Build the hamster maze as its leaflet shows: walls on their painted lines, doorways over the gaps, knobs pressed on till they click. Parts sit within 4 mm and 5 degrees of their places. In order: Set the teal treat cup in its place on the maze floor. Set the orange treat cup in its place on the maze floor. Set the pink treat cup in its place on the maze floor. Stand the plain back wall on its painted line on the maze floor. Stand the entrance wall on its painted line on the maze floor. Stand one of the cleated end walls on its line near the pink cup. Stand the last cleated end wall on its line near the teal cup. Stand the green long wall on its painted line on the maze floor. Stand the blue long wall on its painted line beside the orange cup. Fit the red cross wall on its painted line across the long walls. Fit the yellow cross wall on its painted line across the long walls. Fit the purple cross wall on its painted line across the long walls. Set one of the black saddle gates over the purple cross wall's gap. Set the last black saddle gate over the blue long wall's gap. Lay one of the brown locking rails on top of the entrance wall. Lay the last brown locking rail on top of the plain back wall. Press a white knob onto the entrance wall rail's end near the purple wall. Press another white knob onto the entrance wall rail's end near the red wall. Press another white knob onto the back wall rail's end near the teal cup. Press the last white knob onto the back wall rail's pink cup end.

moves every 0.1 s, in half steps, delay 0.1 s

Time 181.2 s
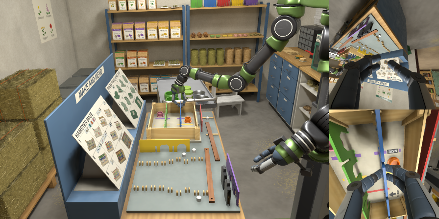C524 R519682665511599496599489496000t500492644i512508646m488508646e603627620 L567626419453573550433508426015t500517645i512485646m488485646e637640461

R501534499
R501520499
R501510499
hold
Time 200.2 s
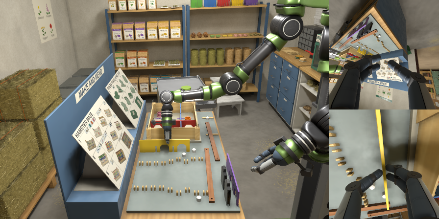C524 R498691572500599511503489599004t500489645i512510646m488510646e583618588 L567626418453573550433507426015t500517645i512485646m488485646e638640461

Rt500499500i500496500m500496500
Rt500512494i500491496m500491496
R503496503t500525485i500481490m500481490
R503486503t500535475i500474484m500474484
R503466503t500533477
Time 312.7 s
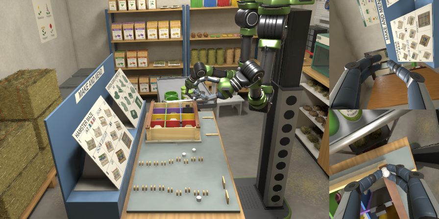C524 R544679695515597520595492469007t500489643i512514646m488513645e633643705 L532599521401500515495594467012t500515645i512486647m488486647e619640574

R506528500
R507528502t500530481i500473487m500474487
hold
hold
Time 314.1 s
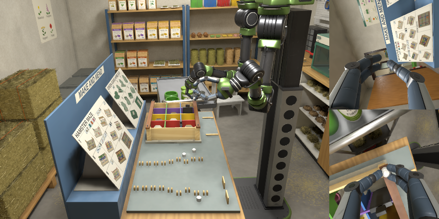C524 R544679695515597520595491469007t500489643i512514646m488513645e633643705 L531599521401500515495594467012t500515645i512486647m488486647e619640573

hold
R501496501
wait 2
Rt500516492i500485494m500486494
R501494501t500499500i500499500m500499500
Rt500499500i500501500m500501500
Rt500498500i500503500m500503500
Rt500498500i500504500m500504500
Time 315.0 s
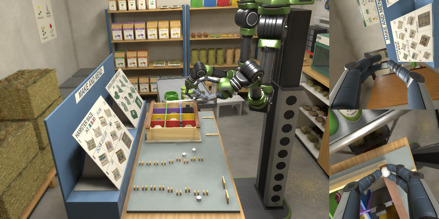C524 R544679695515597520595491469011t500487644i512515647m488515646e632643705 L532599521401500515495594467012t500515645i512486647m488486647e619640573

Rt500494500i500506499m500506500
Rt500492501i500506500m500507500
Rt500493501i500504500m500505500
R503498503t500495501
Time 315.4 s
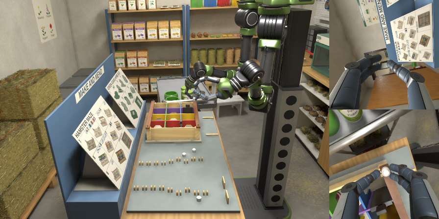C524 R544678695515597520595492469022t500482644i512521646m488520646e632643705 L532599521401500515495594467012t500515645i512486647m488486647e619640573

R503488503t500497501
R503474500m500500501
R500456494
R496446484500498500500
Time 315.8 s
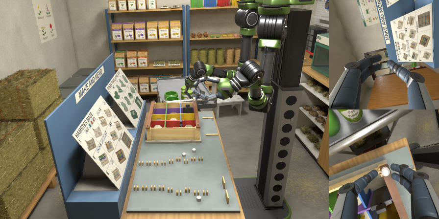C524 R544676695515597520595492469029t500477645i512522646m488523646e632643705 L531599521401500515495594467012t500515645i512486647m488486647e619640574

R486454461499496501500
R476474434496494501500
R463490403491492503500
R455496380489490502500
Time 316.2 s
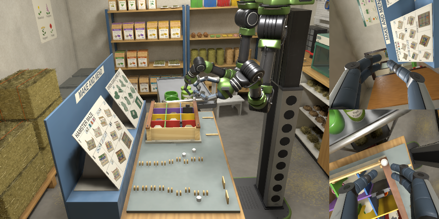C524 R542669689514597519595492471029t500476645i512522646m488523647e627643703 L532599521401500515495594467012t500515645i512486647m488486647e619640574

R450498366489488502500
R450498360489486502500
R449498358487486504500
R449498358487488504500
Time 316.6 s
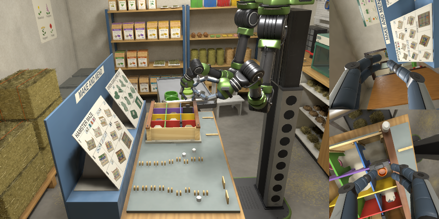C524 R534669666512598515597492478029t500476645i512522646m488523647e615641695 L531599521401500515495594467012t500515645i512486647m488486647e619640574

R449498358486488502500
R449498358486488502500
R448498360486488502500
R449500361487488504500
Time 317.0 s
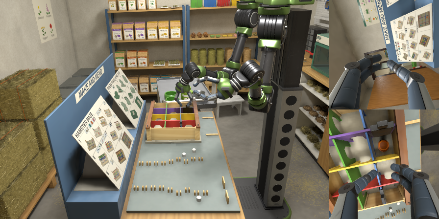C524 R523669637510599508599491487029t500476645i512522646m488523647e600635680 L531599521401500515495594467012t500515645i512486647m488486647e619640574

R454508373487488504500
R459518390489490502500
R470526421490492501500
R480526447493494501500
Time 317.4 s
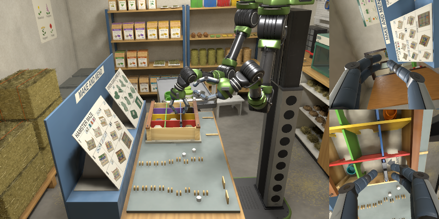C524 R516670616508600503599492494029t500476645i512522646m488523647e593628671 L531599521401500515495594467012t500515645i512486647m488486647e619640574

R491518476
hold
hold
hold
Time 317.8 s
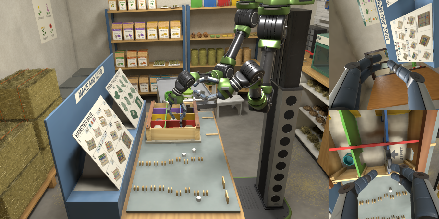C524 R513674609508600500600492497029t500476645i512522646m488523647e590625667 L531599521401500515495594467012t500515645i512486647m488486647e619640574

hold
hold
B500503500
B499508500
B498515500
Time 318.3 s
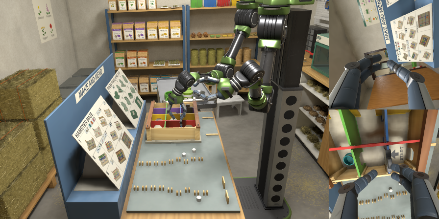C524 R513674609508600500600492497029t500476645i512522646m488523647e590625667 L531599521401500515495594467012t500515645i512486647m488486647e619640573

B497521500
B497527500
B496532500
B496537500
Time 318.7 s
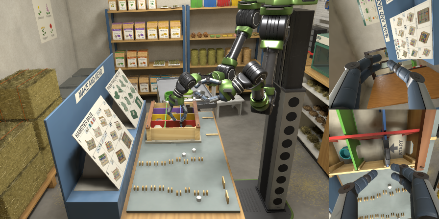C524 R514674599508600500600492497029t500476645i512522646m488523647e591625655 L533599511401500515495594467012t500515645i512486647m488486647e621640561

B495542500
B495546499
B494550499
B494554500
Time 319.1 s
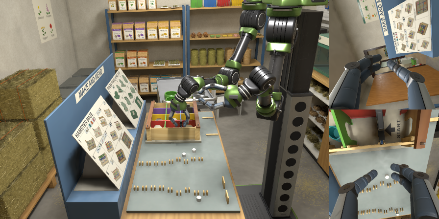C524 R516674583508600500600492497029t500476645i512522646m488523647e593625641 L535599495401500515495594467012t500515645i512486647m488486647e623640547

B493557500
B493559500
B493560500
B493561500
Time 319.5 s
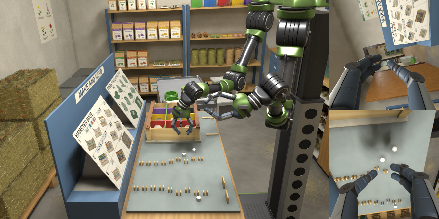C524 R520674556508600500600492497029t500476645i512522646m488523647e597625610 L538599467401500515495594467012t500515645i512486647m488486647e626640517

B493562500
B493562500
B493561500
B493560499
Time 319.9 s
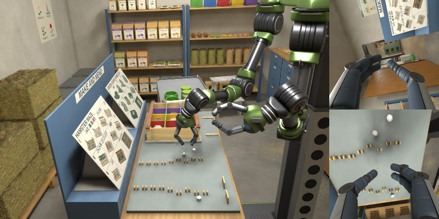C524 R522674532508600500600492497029t500476645i512522646m488523647e599625590 L541599444401500515495594467012t500515645i512486647m488486647e629640497

B493558499
B493555500
B493552500
B494549500
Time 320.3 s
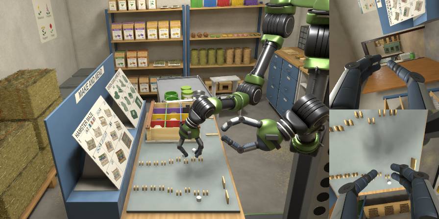C524 R526674504508600500600492497029t500476645i512522646m488523647e603626560 L544599416401500516495594467012t500515645i512486647m488486647e632640466

B495545500
B496540500
B496535500
B496530500
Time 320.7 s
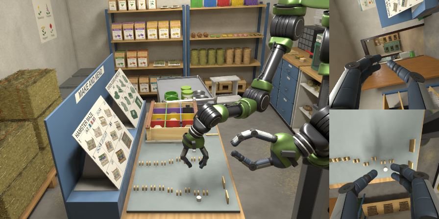C524 R528674488508600500600492497029t500476645i512522646m488523647e605626546 L546599399401500516495594467012t500515645i512486647m488486647e634640452

B497524500
B498518500
B499512500
B499506500
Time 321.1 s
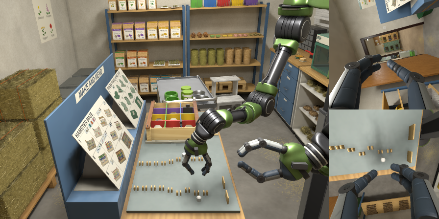C524 R529674476508600500600492497029t500476645i512522646m488523647e606626534 L547599388401500516495594467012t500515645i512486647m488486647e635640440

hold
hold
hold
hold
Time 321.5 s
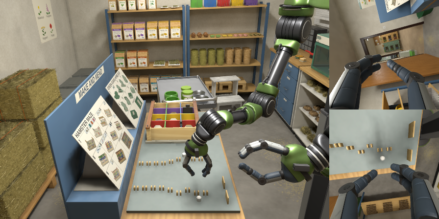C524 R529674476508600500600492497029t500476645i512522646m488523647e606626533 L547599387401500516495594467012t500515645i512486647m488486647e635640440

hold
R503510500
R503524500
R503550503
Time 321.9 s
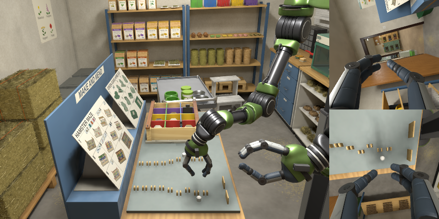C524 R529675475508600500600492497029t500476645i512522646m488523647e606626533 L547599387401500516495594467012t500515645i512486647m488486647e635640440

R503570500
R503586500
R503586497
R503568497
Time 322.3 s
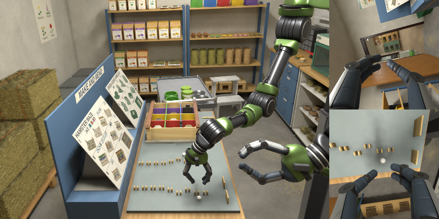C524 R529688475508600500600492497029t500476645i512522646m488523647e606625533 L547599387401500516495594467012t500515645i512486647m488486647e635640440

R503544500
R504522502
R503510503
hold
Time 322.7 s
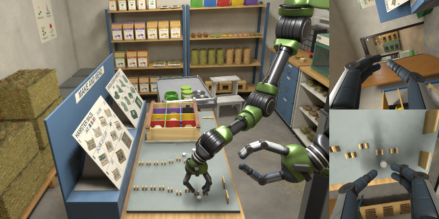C524 R529695475508600500600492497029t500476645i512522646m488523647e606625532 L547599387401500516495594467012t500515645i512486647m488486647e635640440

hold
hold
hold
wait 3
R503508503
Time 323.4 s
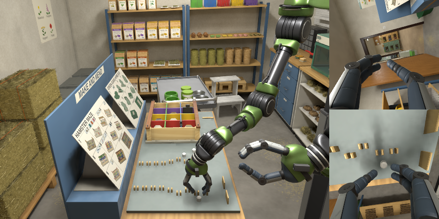C524 R529696475508600500600492497029t500476645i512522646m488523647e605625532 L547599387401500516495594467012t500515645i512486647m488486647e635640440

R503518503
R503534503
R503544503
R501542501
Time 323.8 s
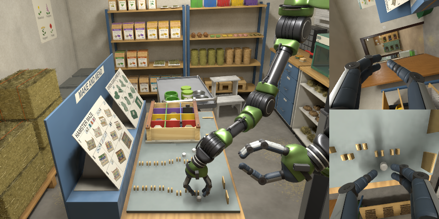C524 R529700475508600500600492497029t500476645i512522646m488523647e605624532 L547599387401500516495594467012t500515645i512486647m488486647e635640440

R501532501
R501516501
hold
hold
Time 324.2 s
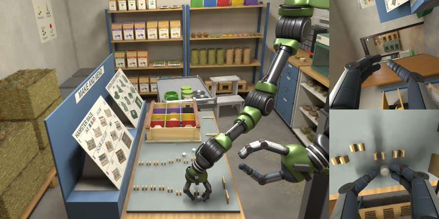C524 R529706475508600500600492497029t500476645i512522646m488523647e603623530 L547599387401500516495594467012t500515645i512486647m488486647e635640440

hold
Rt500508500i500492500m500491499
Rt500501500i500499500m500498499
R501500501t500505499i500496499m500495499
Rt500504500i500495500m500496500
Rt500504500i500496500
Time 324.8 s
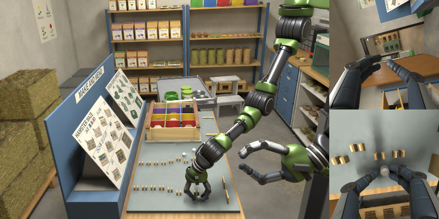C524 R529706475508600500600492497021t500480645i512519646m488518646e603622530 L547599387401500516495594467012t500515645i512486647m488486647e635640440

R503498503t500503501i500496501
Rt500504500i500496500m500496500
Rt500503499i500497499m500498499
Rt500505498i500496498m500497499
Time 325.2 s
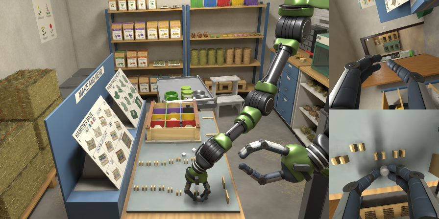C524 R529706475508600500600492497014t500484646i512515647m488514646e603622530 L547599387401500516495594467012t500515645i512486647m488486647e635640440

hold
Rt500505498i500495498m500497499
Rt500505498i500494498
Rt500507498i500493498m500495499
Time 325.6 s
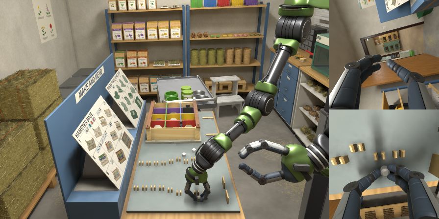C524 R529706475508600500600492497012t500485645i512515646m488513646e603622530 L547599387401500516495594467012t500515645i512486647m488486647e635640440

hold
hold
R501484501
R503466503
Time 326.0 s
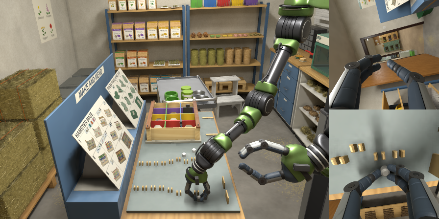C524 R529706475508600500600492497011t500486645i512515646m488512646e604623531 L547599387401500516495594467012t500515645i512486647m488486647e635640440

R503436503
R505410509
R515388524
R530384549t500508497i500491497m500495498
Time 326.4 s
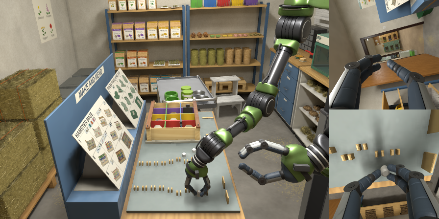C524 R529697475508600500600492497011t500486645i512515646m488512646e606625533 L547599387401500516495594467012t500515645i512486647m488486647e635640440

R549390581
R565404609t500510495i500490496m500494497
R575434630t500510496
R581462638t500510496i500489497m500493498
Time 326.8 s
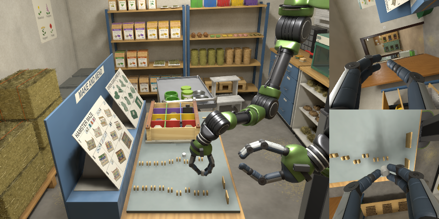C524 R536677487507600499600493497010t500486645i512515646m488512646e615633543 L547599387401500516495594467012t500515645i512486647m488486647e635640440

R584484641i500489496
R582494640
R578500630
R569502617
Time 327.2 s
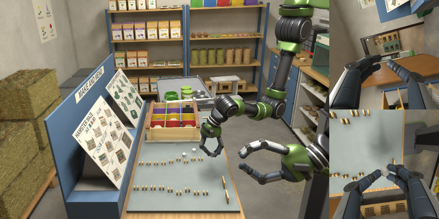C524 R551672514507600499600493497010t500486644i512515647m488511646e635642562 L547599387401500516495594467012t500515645i512486647m488486647e635640440

R551500586
R534500559
R518500530t500508497i500490496m500495498
Rt500506498i500492497m500497498
